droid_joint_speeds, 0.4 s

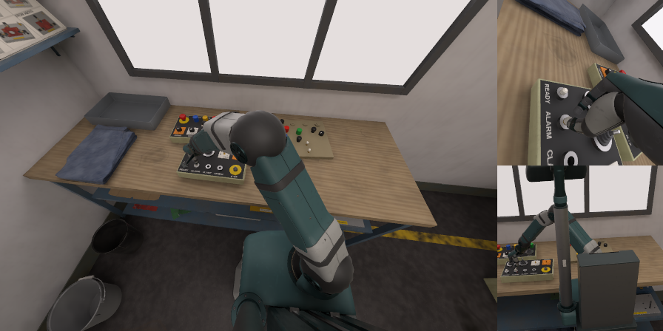R joints -49 39 97 7 0, 462 484 96, 0 0 -100, 66 75 0, 2, tips 15 35 124, 16 59 125, 6 43 73. Torso joints 607. Base. Camera 11 180 747, 57 5 -82, 9 -100 0

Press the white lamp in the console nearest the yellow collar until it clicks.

[0.00, 0.02, 0.00, -0.02, 0.00, 1.00, 0.001, 0.016, 0.000, 0.003, -0.017, 0.001, 0.000, 0.000, 0.000, 0.000, 0.000, 0.000, 0.000]
